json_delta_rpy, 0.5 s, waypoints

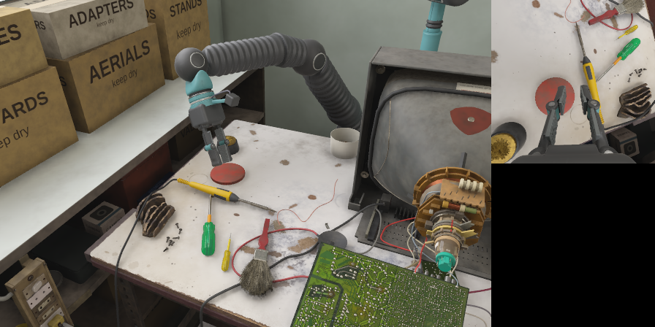R 634 310 68, -10 53 -84, 81 54 24, 25. Camera 816 1110 591, -24 -80 -55, -95 32 -4

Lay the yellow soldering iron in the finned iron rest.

{"arm": {"position": {"x": 55.9, "y": 1.5, "z": -12.7}, "rotation": {"roll": -0.7, "pitch": -7.4, "yaw": 10.1}}}
